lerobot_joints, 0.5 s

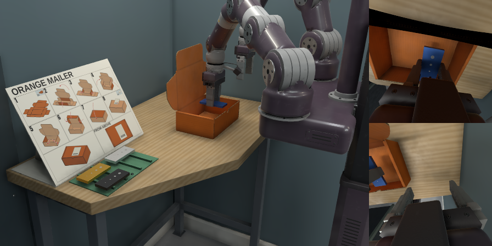R joints 29 22 16 109 0 33 -30, 379 -364 161, 0 0 -100, 2 -100 0, 94. L joints -45 65 -8 76 -1 48 45, 430 -175 85, 0 2 -100, -1 -100 -2, 43. Torso joints 780. Base. Camera -168 1107 582, 45 -80 -39, -87 -50 1
{"right_j1.pos": 28.7, "right_j2.pos": 22.1, "right_j3.pos": 15.9, "right_j4.pos": 109.2, "right_j5.pos": 0.3, "right_j6.pos": 32.7, "right_j7.pos": -30.1, "right_grip.pos": 100, "left_j1.pos": -44.9, "left_j2.pos": 65.1, "left_j3.pos": -8.2, "left_j4.pos": 75.7, "left_j5.pos": -1.3, "left_j6.pos": 47.9, "left_j7.pos": 45.3, "left_grip.pos": 46, "t1.pos": 780.3, "forward.pos": 0.0, "left.pos": 0.0, "turn_left.pos": 0.0}

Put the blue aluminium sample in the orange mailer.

{"right_j1.pos": 28.7, "right_j2.pos": 22.1, "right_j3.pos": 15.9, "right_j4.pos": 109.2, "right_j5.pos": 0.4, "right_j6.pos": 32.7, "right_j7.pos": -30.2, "right_grip.pos": 100, "left_j1.pos": -45.2, "left_j2.pos": 73.4, "left_j3.pos": -5.9, "left_j4.pos": 70.2, "left_j5.pos": -0.9, "left_j6.pos": 42.2, "left_j7.pos": 45.8, "left_grip.pos": 60, "t1.pos": 780.4, "forward.pos": 0.0, "left.pos": 0.0, "turn_left.pos": 0.0}
